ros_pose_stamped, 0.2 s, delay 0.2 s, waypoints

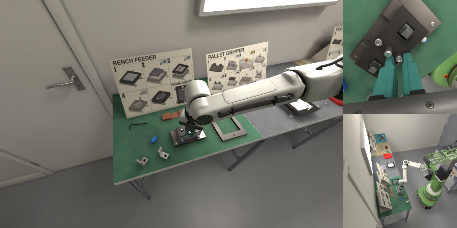R 764 -22 72, 0 0 -100, -67 -74 0, 14. Base. Head -22 50. Camera 513 167 569, 59 -23 -77, -37 -93 0
pose: {position: {x: 0.7643, y: -0.0217, z: 0.0720}, orientation: {x: 0.932, y: -0.362, z: -0.001, w: 0.001}}
gripper: {position: 0.0137}
base: {forward: 0.0000, left: 0.0000, turn_left: 0.000}
head: {pan: -0.377, tilt: 0.881}

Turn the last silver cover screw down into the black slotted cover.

pose: {position: {x: 0.7627, y: -0.0253, z: 0.0717}, orientation: {x: 0.994, y: -0.110, z: 0.000, w: 0.000}}
base: {forward: -0.0001, left: 0.0003, turn_left: 0.000}
head: {pan: -0.379, tilt: 0.879}
